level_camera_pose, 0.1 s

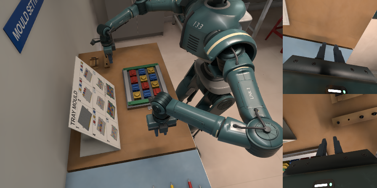R -243 751 941, 1 100 0, -16 0 99, 22. L 40 714 388, 0 100 0, 99 0 16, 26. Base. Camera 832, -5 76 65, 100 6 0
R439688485501600500484500599022 L510678347500600500599500516026 B500500500

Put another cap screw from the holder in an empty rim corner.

R432689492500600500484500599022 L510679347
